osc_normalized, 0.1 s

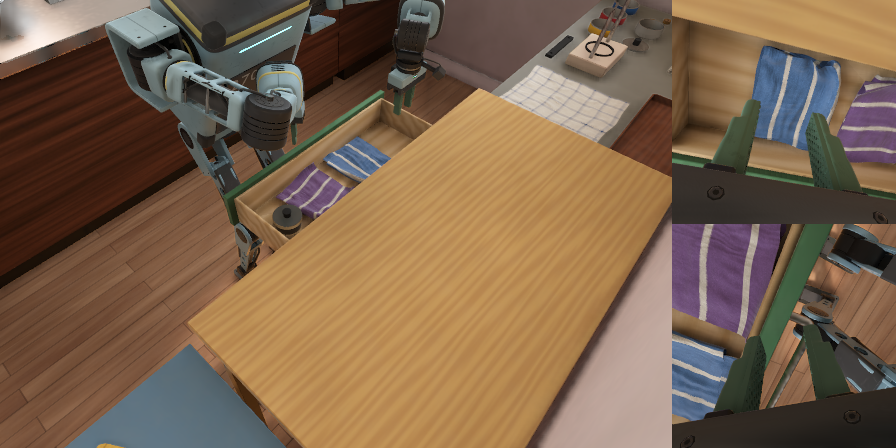R 194 5 874, 6 -3 -100, -81 -59 -3, 32. L 425 243 982, 0 1 -100, 0 -100 -1, 38. Base. Camera 988 -658 1745, -42 47 -78, 74 68 1

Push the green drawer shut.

[-0.027, 0.031, -0.011, 0.002, 0.013, -0.114, 0.43, -0.006, 0.103, 0.018, 0.000, 0.000, 0.000, 0.31, 0.000, 0.000, 0.000]
